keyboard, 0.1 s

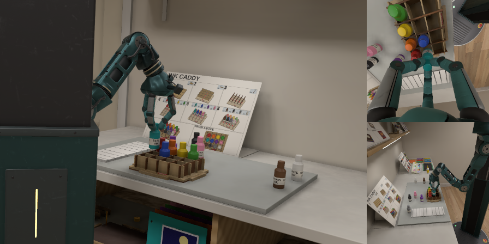R -65 260 1391, 0 100 1, -97 0 -22, 13, tips 0 -15 151, 12 7 152, -13 7 152. Base. Camera 405, 1 17 98, 100 -7 0

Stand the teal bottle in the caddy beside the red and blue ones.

> z11 thumb 0 -1 1 index 1 1 1 middle -1 0 1
